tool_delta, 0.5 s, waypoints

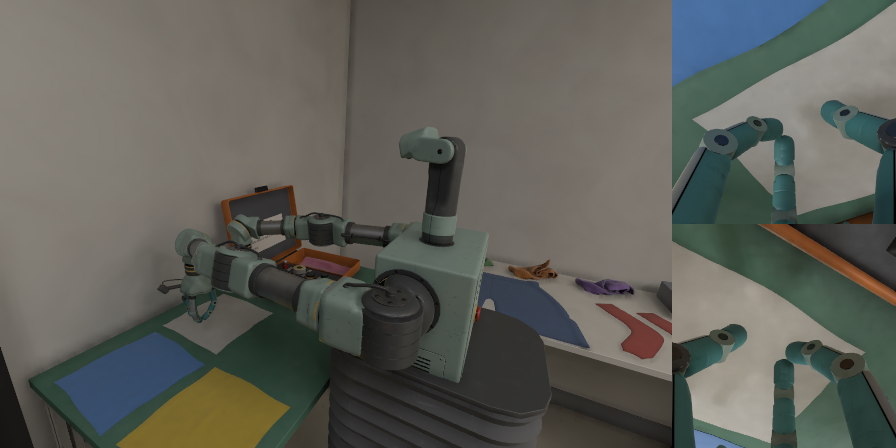R -306 556 988, 0 100 -1, 87 -1 -48, 26, tips 0 -43 147, 9 5 147, -9 5 147. L -396 556 828, 0 100 -1, -87 1 49, 26, tips 0 43 147, 8 -5 146, -9 -5 146. Base. Camera 622, 1 28 96, 100 -4 0

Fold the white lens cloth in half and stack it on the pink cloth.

R500499524500500500499t500500500i500500500m500500500 L499500525500500500499t500500500i500500500m500500500 B500500500
